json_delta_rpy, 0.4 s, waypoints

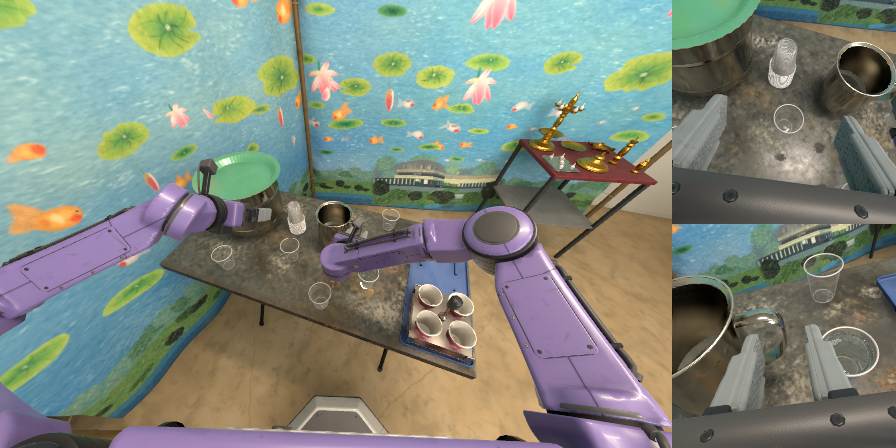R 617 -56 150, 84 -32 -44, -35 -94 0, 37. L 535 238 324, 73 -15 -67, -21 -98 0, 94. Base. Head 2 47. Camera 130 3 717, 68 2 -73, 3 -100 0

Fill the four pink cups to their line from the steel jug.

{"right": {"position": {"x": 36.5, "y": -13.0, "z": -30.5}, "rotation": {"roll": -3.0, "pitch": -8.0, "yaw": 0.9}}, "left": {"position": {"x": 0.0, "y": -0.2, "z": 0.0}, "rotation": {"roll": 0.1, "pitch": 0.1, "yaw": 0.0}}}
